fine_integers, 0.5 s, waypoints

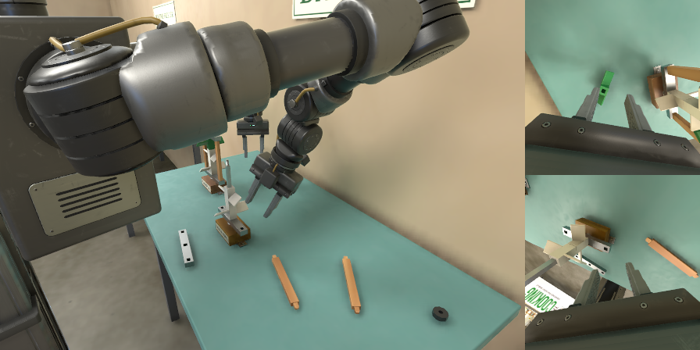R 395 -83 145, -29 34 -90, 28 -86 -42, 47. L 628 235 125, -7 -9 -99, -78 63 0, 46. Base. Camera -1 -584 531, 57 70 -43, 77 -64 -2
39478,-8254,14479,-26837,-4803,3293,4670,62824,23466,12466,13101,-27392,693,4554,0,0,0

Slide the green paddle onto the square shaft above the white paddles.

36386,-18968,9132,-23713,-10656,-4647,4669,65249,23994,10210,11368,-29318,-40,4554,-2,0,0
